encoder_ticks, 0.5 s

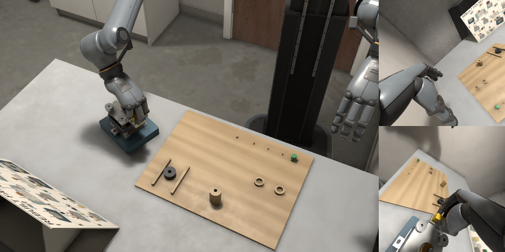R joints -5 69 -3 91 103 -63 -63, 462 -477 131, 0 1 -100, 60 80 1, 11, tips 16 33 123, 25 61 124, 6 61 124, -14 42 57. L joints 24 8 -25 123 10 -103 18, 521 60 316, 0 0 -100, -93 36 0, 96, tips 17 13 122, 29 -106 123, 6 -107 125, -18 -107 121. Torso joints 775. Base. Camera 1204 -132 1038, -62 -16 -77, -21 98 -3
1986,2838,2016,3082,3215,1335,1328,11,16,33,123,25,61,124,6,61,124,-14,42,57,2316,2135,1768,3451,2163,876,2247,96,17,13,122,29,-106,123,6,-107,125,-18,-107,121,775,0,0,2048

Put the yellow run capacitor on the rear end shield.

1990,2832,2011,3076,3212,1337,1323,0,19,48,118,24,53,122,6,53,121,-13,42,57,2316,2135,1768,3451,2163,876,2247,96,17,13,122,29,-106,123,6,-107,125,-18,-107,121,775,0,0,2048
